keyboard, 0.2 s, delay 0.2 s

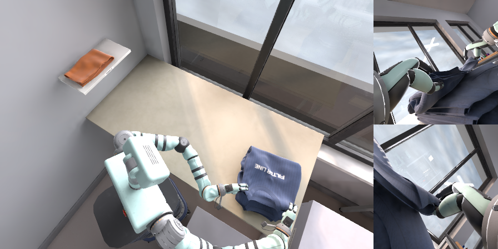R 493 1049 65, 53 60 60, 35 -79 50, 4, tips 14 32 103, 19 47 105, 3 48 105. L 276 1048 145, 85 53 3, -51 83 -23, 4, tips 14 -31 104, 16 -48 105, 3 -47 105. Base. Camera 1151, -3 89 46, 100 3 0

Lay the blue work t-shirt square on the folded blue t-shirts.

R> a3 f5 s6 x4 L> a3 f6 s7 x4
